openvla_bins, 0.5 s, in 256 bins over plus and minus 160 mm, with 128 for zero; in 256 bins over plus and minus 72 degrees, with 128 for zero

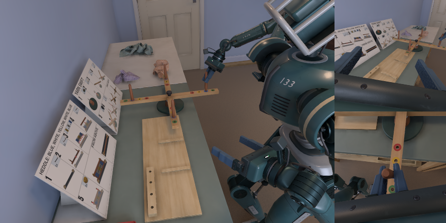R 211 -175 1344, -47 84 29, -39 -49 78, 14. L 177 95 677, -60 -35 72, 79 -18 58, 110. Base. Camera 786, -8 -82 -57

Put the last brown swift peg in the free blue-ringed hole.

129 136 134 128 128 128 0 128 128 128 128 128 128 255 128 128 128
